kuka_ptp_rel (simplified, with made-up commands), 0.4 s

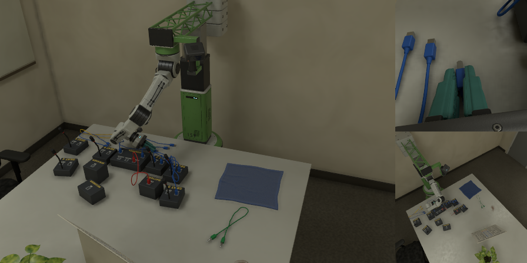R joints 1 71 137 96 -86 -101 -25, 513 -60 18, -9 84 -53, 99 11 0, 12. Torso joints 441. Base. Camera 2241 921 1314, -80 -31 -51, -35 94 -3

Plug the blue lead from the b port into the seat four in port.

PTP_REL {A1 1.33, A2 0.85, A3 -2.48, A4 3.02, A5 -2.94, A6 -0.62, A7 -4.27}
GRIP(0.0)
